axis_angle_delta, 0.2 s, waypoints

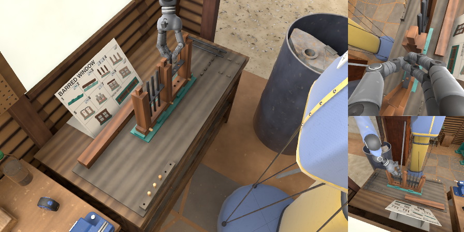R 738 -256 320, -28 47 -84, 96 12 -25, 0, tips 0 -12 176, 15 13 178, -15 0 174. Base. Camera 345 605 1239, 22 -51 -83, -91 -41 0

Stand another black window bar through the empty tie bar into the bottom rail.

position: 0.1 -0.1 0.0; rotation: -0.68 0.03 -0.73 0.2; gripper: 0.9; thumb: 0.0 -0.6 0.0; index: 0.0 0.6 0.0; middle: 0.0 1.1 0.2
base: 0.0 0.0 0.0
